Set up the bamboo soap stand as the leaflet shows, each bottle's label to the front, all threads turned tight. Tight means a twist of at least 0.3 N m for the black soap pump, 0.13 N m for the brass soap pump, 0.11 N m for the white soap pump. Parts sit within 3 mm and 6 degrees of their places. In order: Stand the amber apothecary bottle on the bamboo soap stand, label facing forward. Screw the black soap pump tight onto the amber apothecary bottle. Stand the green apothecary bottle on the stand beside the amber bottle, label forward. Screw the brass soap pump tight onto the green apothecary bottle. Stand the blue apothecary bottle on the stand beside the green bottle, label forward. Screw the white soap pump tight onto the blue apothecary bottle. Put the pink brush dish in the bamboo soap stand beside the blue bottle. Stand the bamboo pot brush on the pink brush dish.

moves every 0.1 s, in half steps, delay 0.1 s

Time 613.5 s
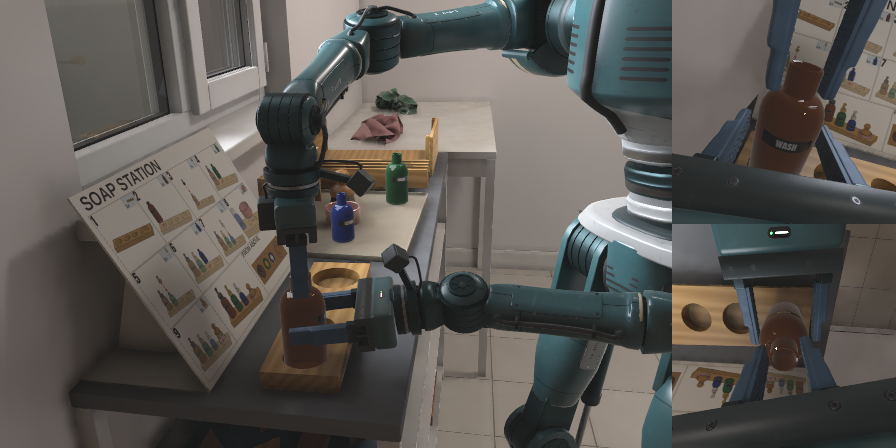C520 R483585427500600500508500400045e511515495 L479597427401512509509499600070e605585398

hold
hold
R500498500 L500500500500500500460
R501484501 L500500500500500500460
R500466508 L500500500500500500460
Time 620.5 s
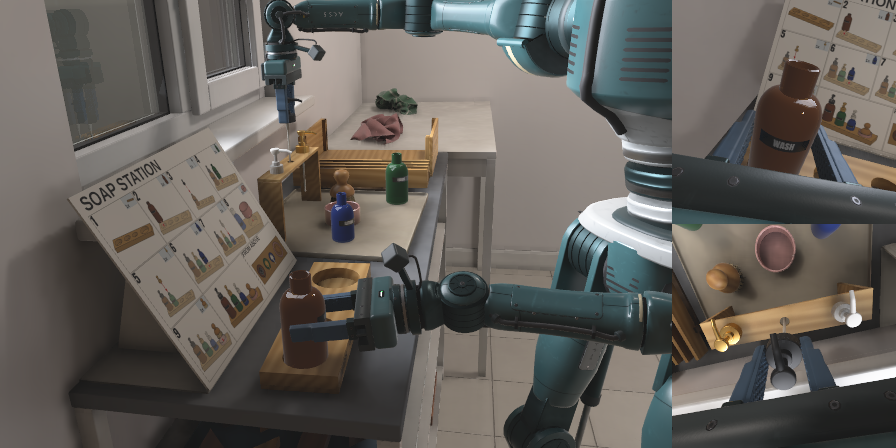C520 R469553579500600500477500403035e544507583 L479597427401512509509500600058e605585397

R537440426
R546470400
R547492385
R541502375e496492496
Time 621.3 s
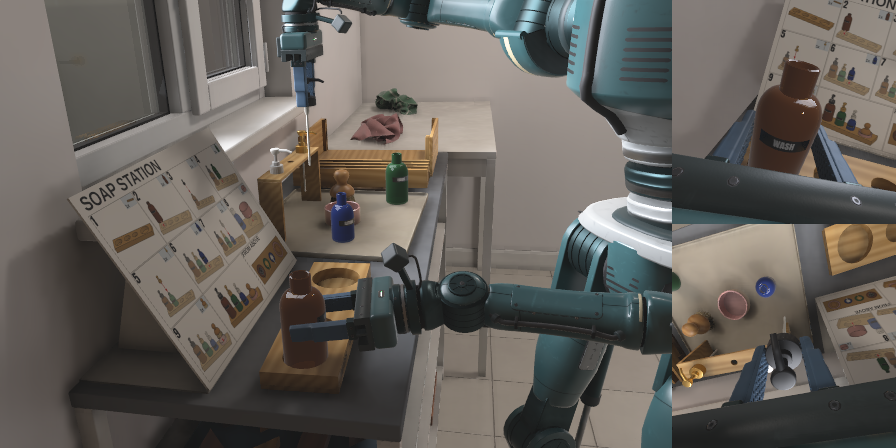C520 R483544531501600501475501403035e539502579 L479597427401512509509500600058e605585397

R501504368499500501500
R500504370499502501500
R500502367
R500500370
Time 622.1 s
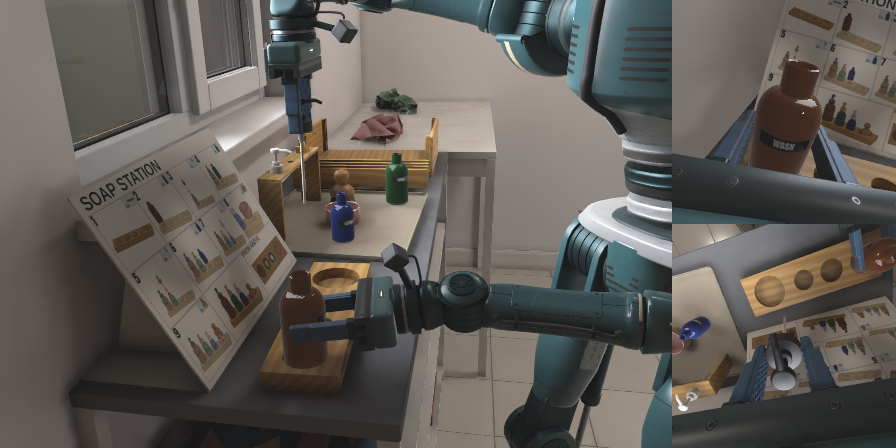C520 R483545474501600501474501403035e514493542 L479597427401512509509500600058e605585397

R501500371499502501500e474494386
R498502371e484494382
R498502374
R499502378
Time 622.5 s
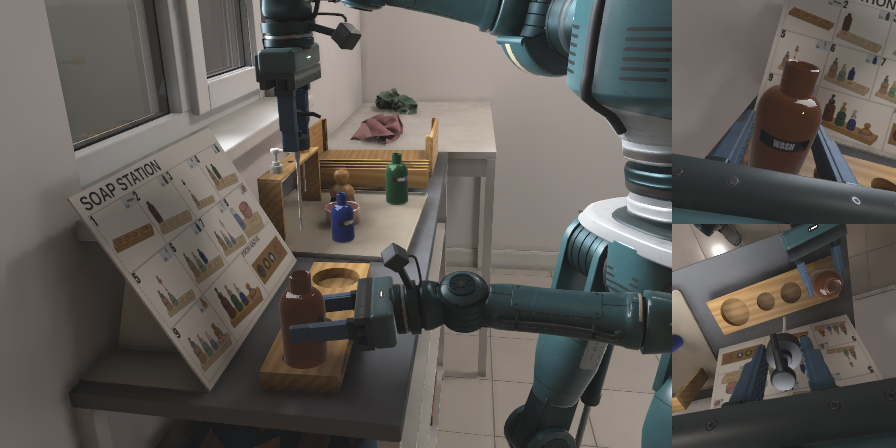C520 R483545445501600501473501404035e510492516 L479597427401512509509500600058e605585397

R499504390
R497512422499502501500
R497516456
R497510483
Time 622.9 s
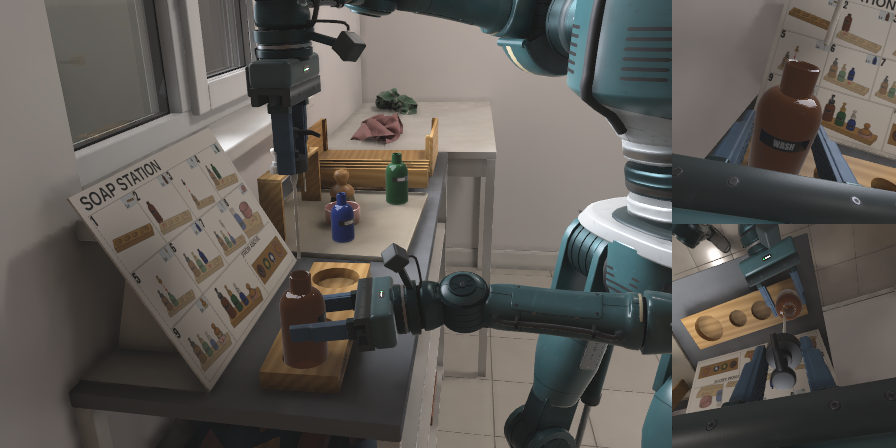C520 R484547427500600500472500404035e512495497 L479597427401512509509500600058e605585397

R499504496
hold
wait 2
R500508500500494500500
R503520500500490500500
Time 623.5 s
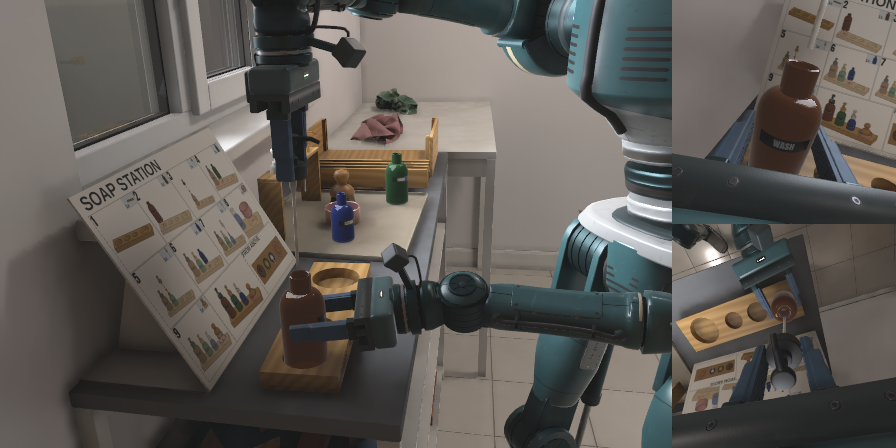C520 R483547427500600500473500404035e512495497 L479597427401512509509500600058e605585397

R503532500
R500542500
R497562500
R499580501
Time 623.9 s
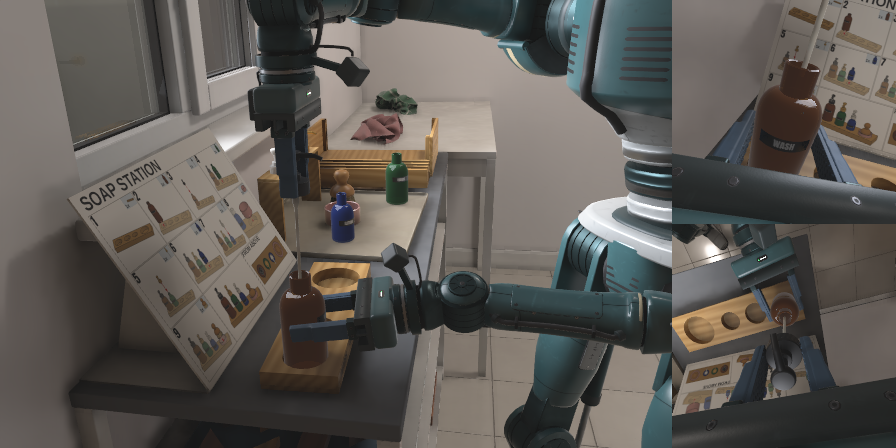C520 R484555427500600500476500403035e511500497 L479597427401512509509500600058e605585397

R500590500
R501586499500498500500
R499566499
R499542499
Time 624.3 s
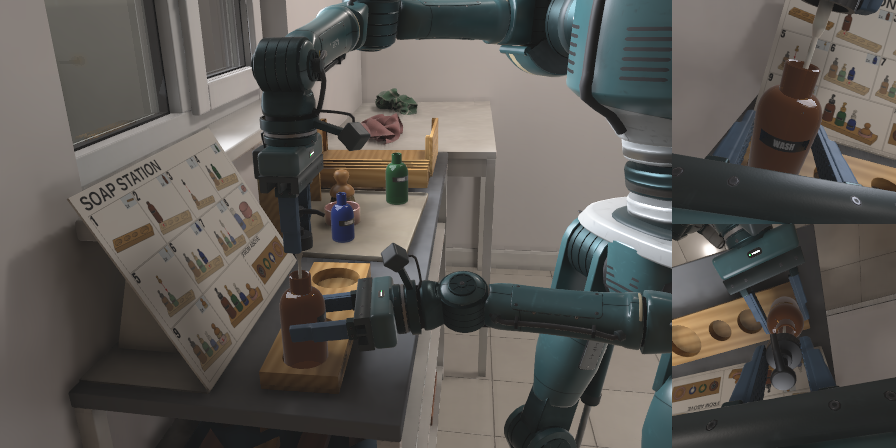C520 R484574427500600500477500403035e511509496 L479597427401512509509500600058e605585397

R500520500
hold
hold
R499500501
hold
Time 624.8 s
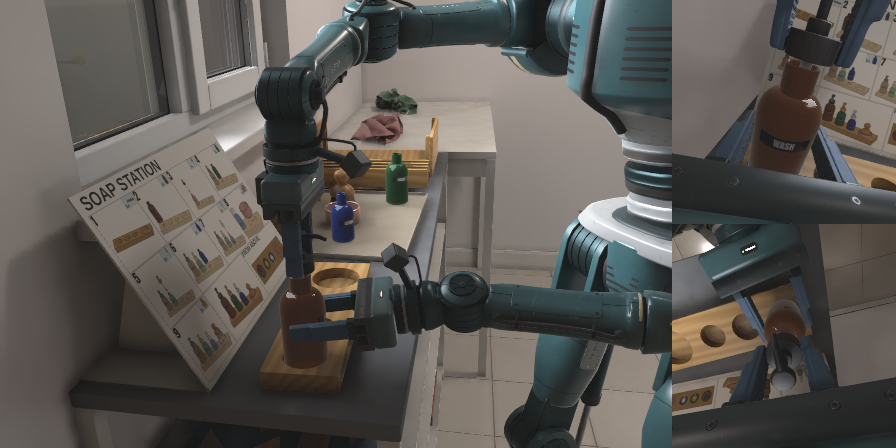C520 R484578427500600500477500403035e511510496 L479597427401512509509500600058e605585397

hold
R500504497
R499508496
R500510497
R501512499
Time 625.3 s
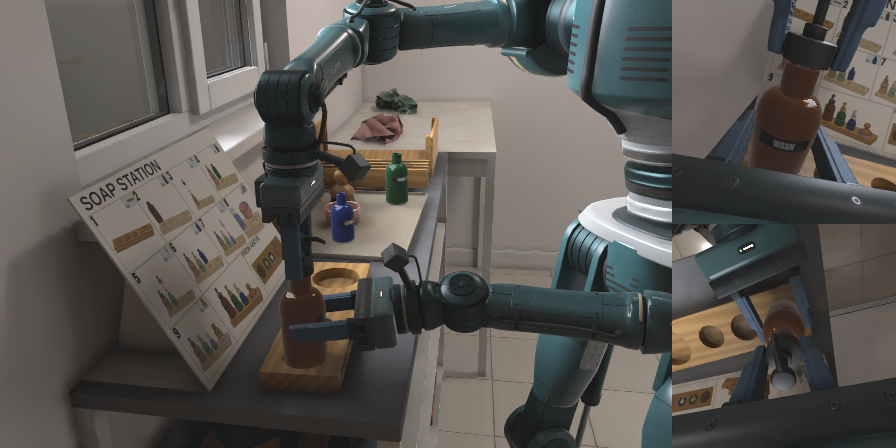C520 R483579426500600500477500403035e511511495 L479597427401512509509500600058e605585397

R500512500
R499512499
R500508500
hold
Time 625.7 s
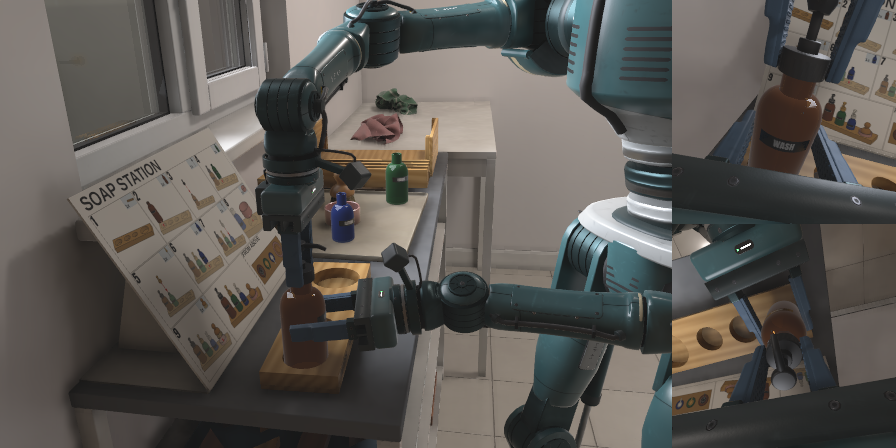C520 R483581426500600500477500403035e511512495 L479597427401512509509501600058e605585398

hold
R499504499500530500500
R499504499500562500500
R497504500499582501500e499492499
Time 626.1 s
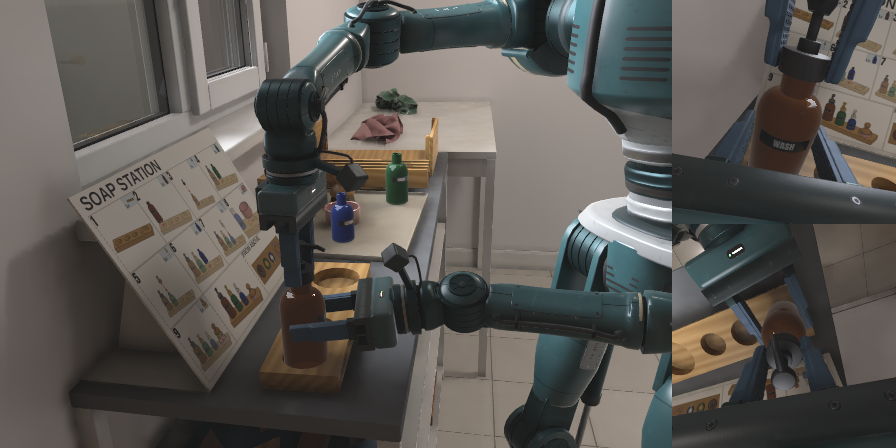C520 R483581426500600501456501410035e511512494 L479597427401512509509500600058e605585397

R496504499499596501500
R496504499499602501500
R494504500499606501500
R494504500499606501500
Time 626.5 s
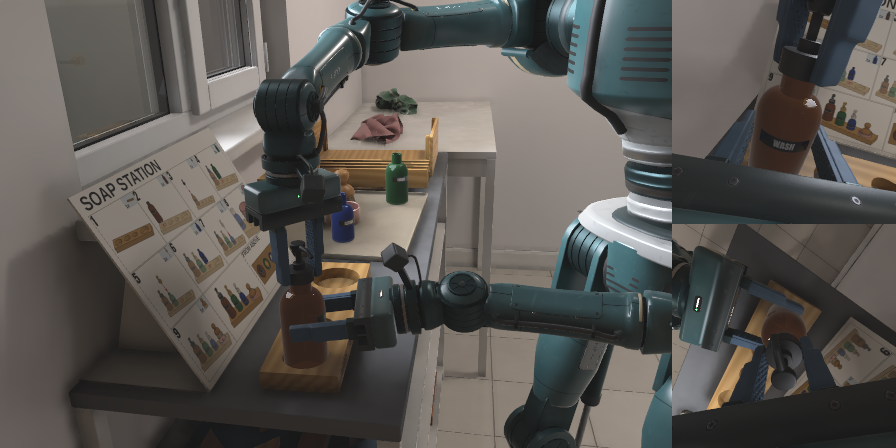C520 R483581426501600501407501464035e512511494 L479597427401512509509500600058e605584397

R493504501499604501500
R493504501499604501500
R491504503500604503500
R493504504500604503500
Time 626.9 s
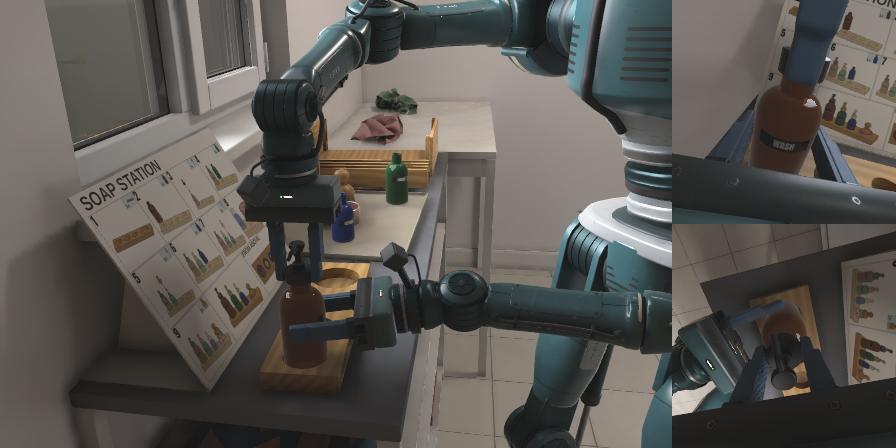C520 R483581426501600501408501539035e512511493 L479597427401513509509500600058e604584397

R493504504500606503500e501486504
R491502505500606503500
R493502507500606503500
R493502507500604503500
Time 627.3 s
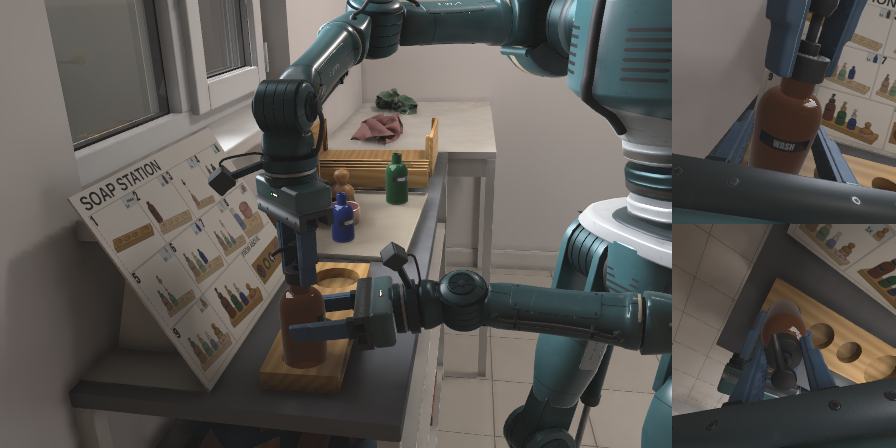C520 R483581426501600500463501593035e512508494 L479597427401513509509501600058e604585396

R493502507501606501500
R496502507501606501500
R496502507501604501500
R497502508501604501500
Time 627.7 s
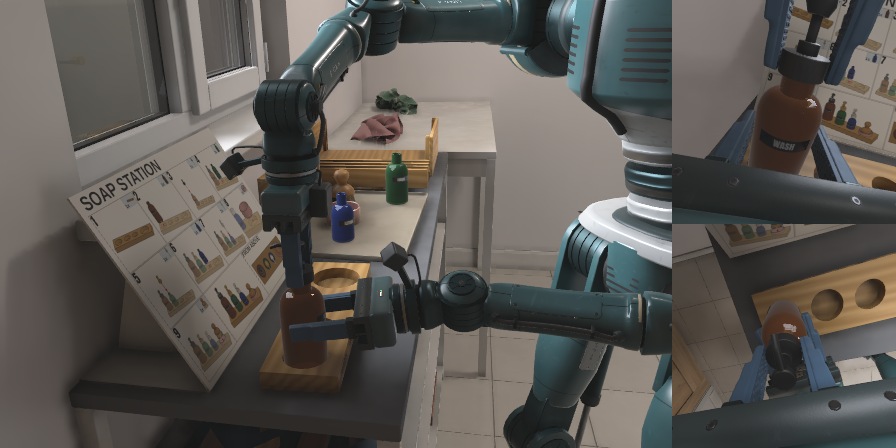C520 R483582427501600499539500592035e512507494 L479597427401512509509502600058e605585397

R498502507501606501500
R498502507503606500500
R498502507503600500500
R500502506503590500500
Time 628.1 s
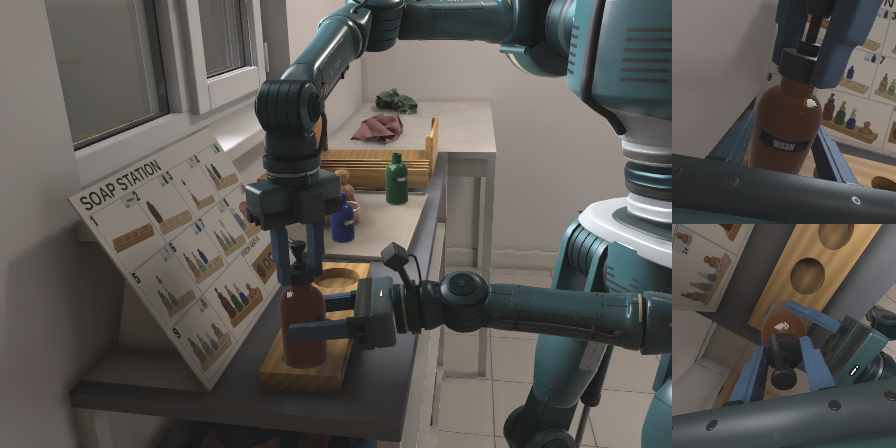C520 R483582427500600499592500538035e512506494 L479597428401512509510501600058e605585397

R500500506501574501500
R500500506500544500500
hold
L499500496504498499500
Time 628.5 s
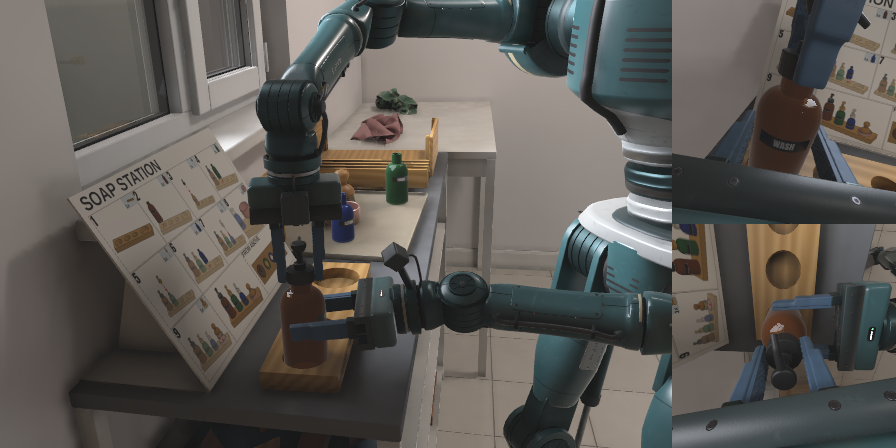C520 R483582427500600499600500505035e512505494 L479597428401512509510502600058e605585397

hold
R500500506503502500519
hold
R500500500500500500500 L500500497
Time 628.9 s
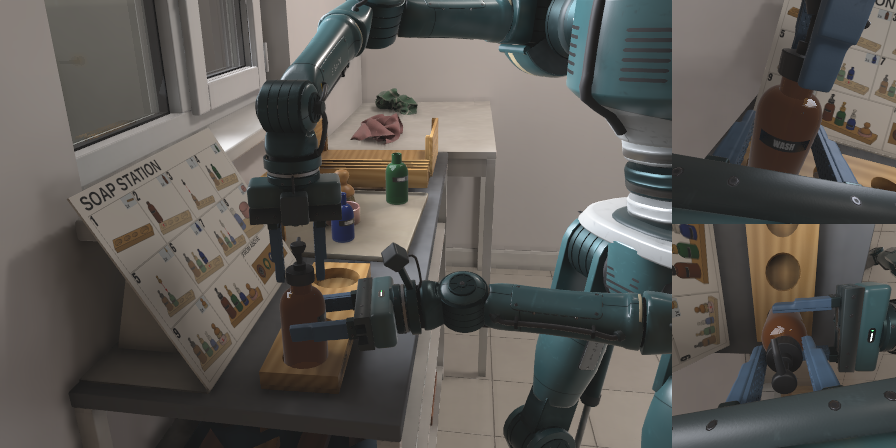C520 R484582427500600500600500504049e512505494 L479597427401512509509500600058e605585397

hold
R499496499500494500500
R499480499500468500500
R499462499500436500500e501478504
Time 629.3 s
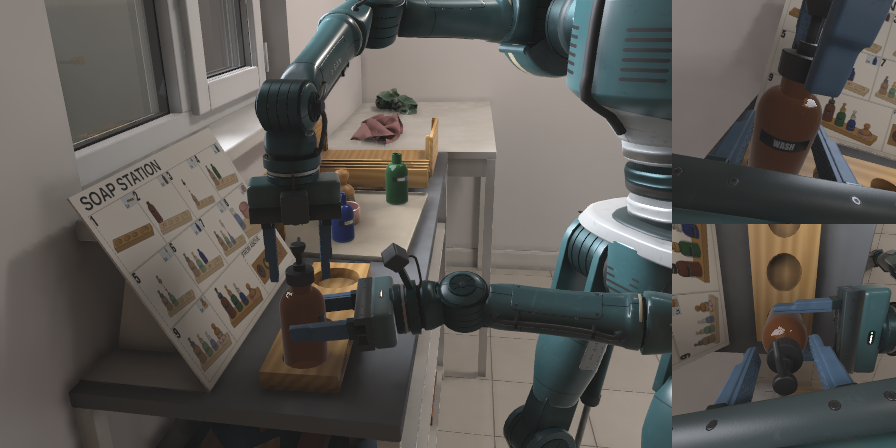C520 R483580427500600500599500515054e512504494 L479597427401512509509499600058e605585397

R499450499500414500500
R499448499500404500500
R499460499500400500500
R499474499500398500500
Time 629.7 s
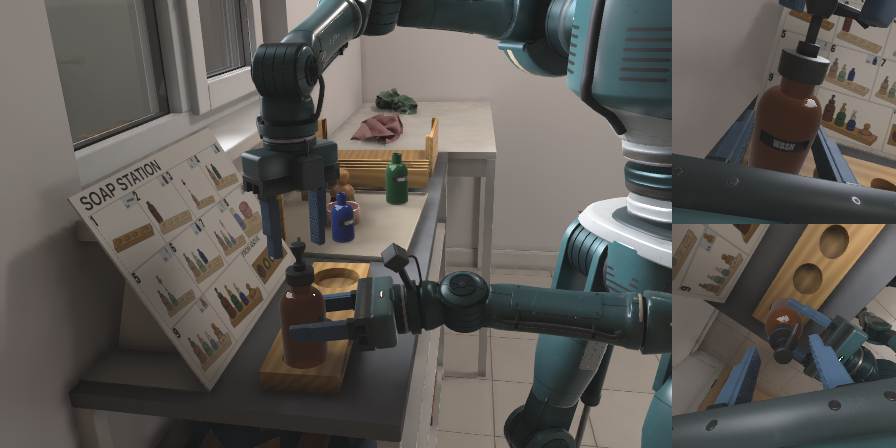C520 R483570427500600500566500575054e512500495 L479597427401512509509500600058e605585398

R499488499501398501500
R500498500501398501500
R500502500501400499500
R500500500501398499500
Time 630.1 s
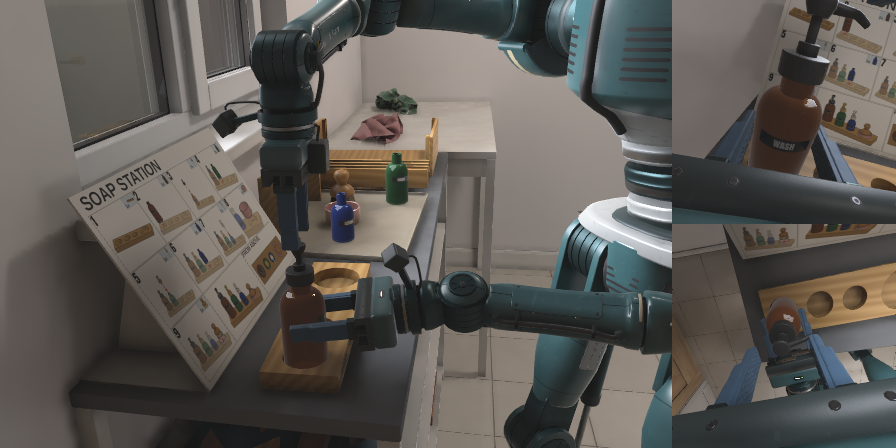C520 R483568427500600500494500600054e512501495 L479597427401512509509500600058e605585397

R500500500500398500500
R500504500500398500500
R500518500500398500500
R500536500500398500500
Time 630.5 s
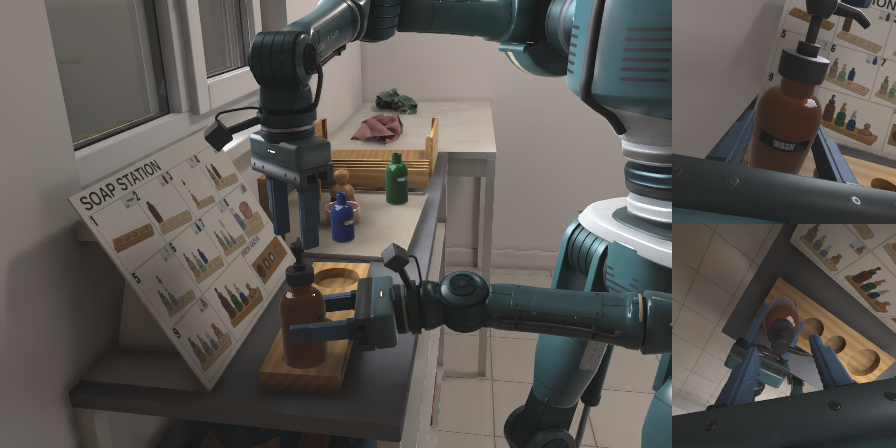C520 R483570427500600500425500567054e511504496 L479597427401512509509500600058e605585397

R500544500500400500500
R500548500500398500500
R501544499500408500500
R501536499500422500460
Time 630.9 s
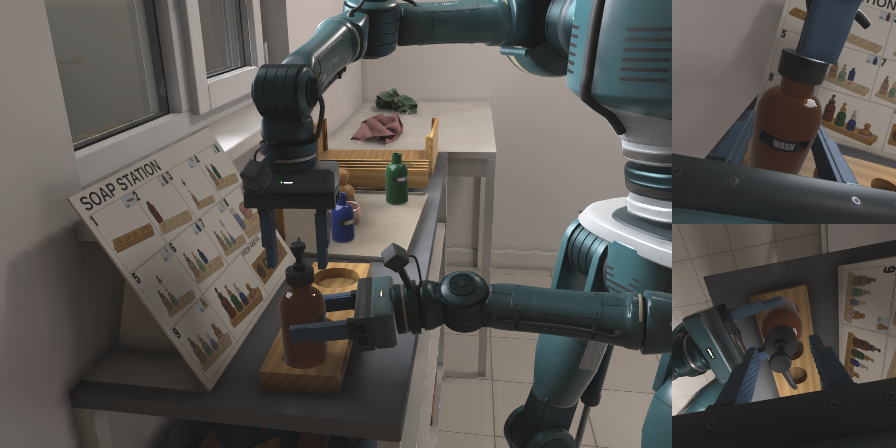C520 R483580427500600500400500499054e511510495 L479597427401512509509500600058e605585397

R500520500500454500460
R499506499500486500460
R500502500500498500460
hold
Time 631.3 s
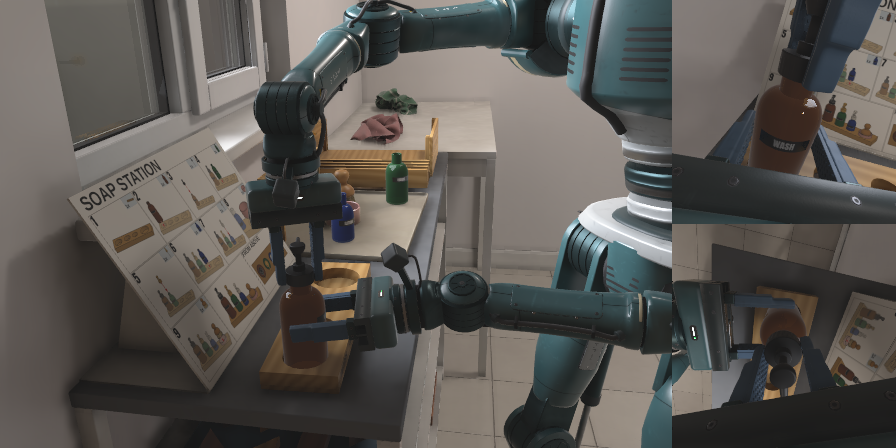C520 R483582427500600500402501478035e511512495 L479597427401512509509499600058e605585397

hold
R499502499500506500500
R499502499500530500500
R499502499499560501500
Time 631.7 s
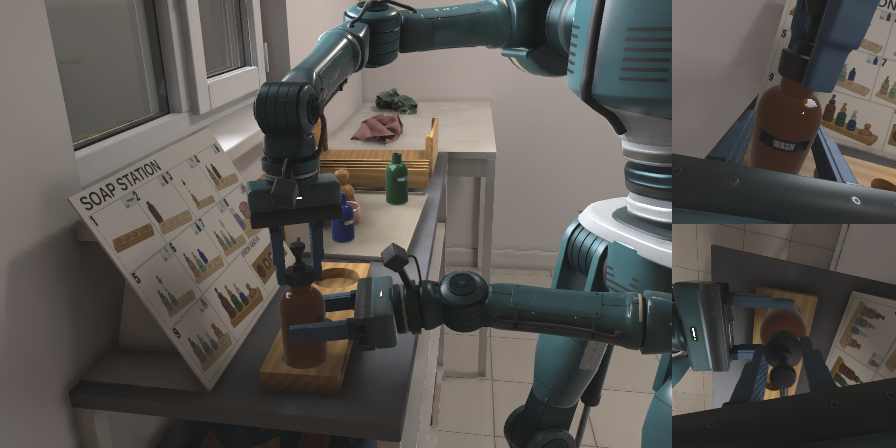C520 R483582427501600500401501487035e511512495 L479597427401512509509499600058e605585397

R497502500499584501500e497490500
R497502500499598501500
R497502500499606501500
R496502499499606501500
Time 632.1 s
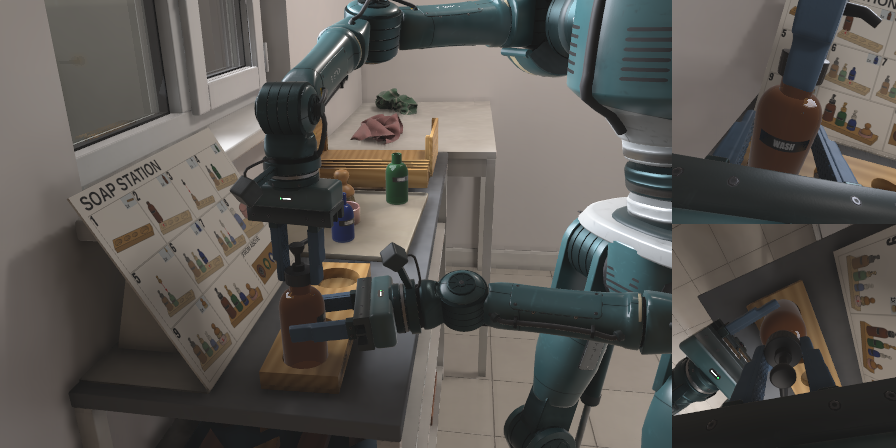C520 R484582427500600500416500554035e511510495 L479597427401513509509500600058e605584397

R494502500500606500500
R494502500499606501500
R494502500499606501500
R493502501499606501500
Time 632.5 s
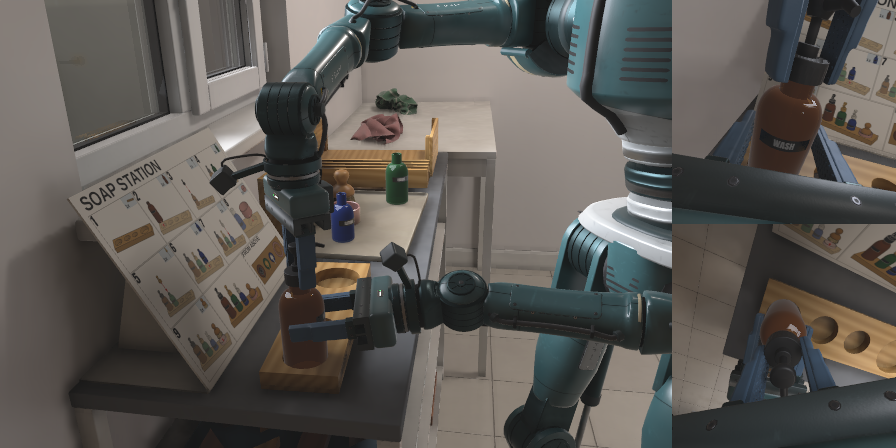C520 R484582426501600500479500598035e511510494 L479597427401513509509501600058e604584397

R493502501499608501500
R494502503500608503500e501486501
R493502504500606503500
R493502504500606503500
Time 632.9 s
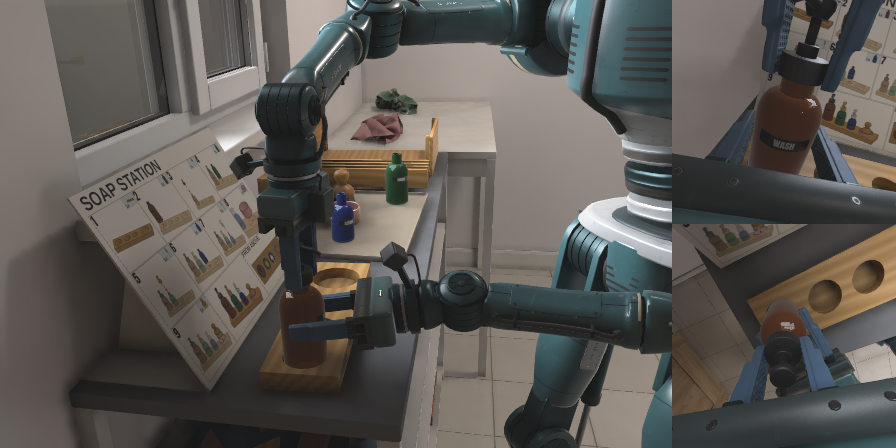C520 R484582426501600500555499583035e512508493 L479597427401512509509502600058e605584397

R493502504500606503500
R494502506500604503500
R494502506501592501500
R494502506501576501500
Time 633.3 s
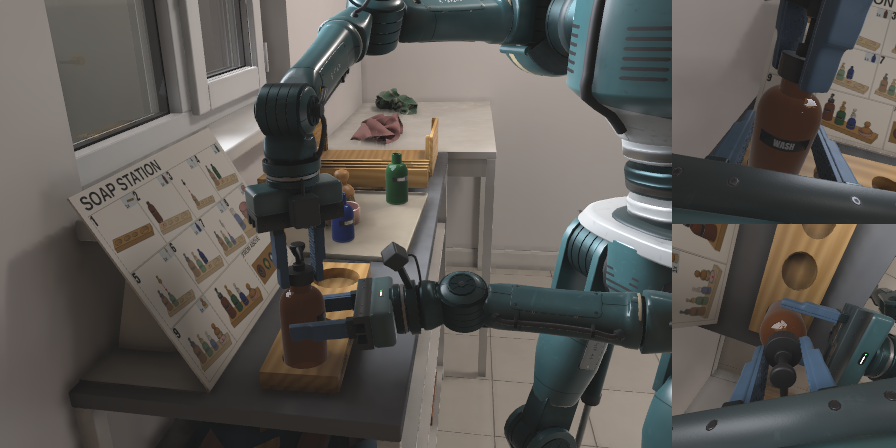C520 R483582426501600500597499523035e512507492 L479597428401512509510502600058e605585398

R497502506500542503500
R497502506500514503500
hold
R497502506501502501500
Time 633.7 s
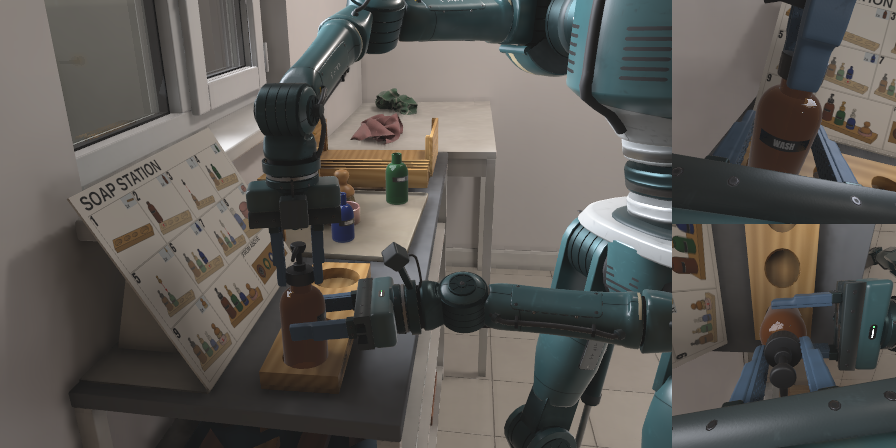C520 R483583426501600500600499505035e512507492 L479597428401512509510502600058e605585398

hold
R497502506500502503519
hold
R497502506501500501500
hold
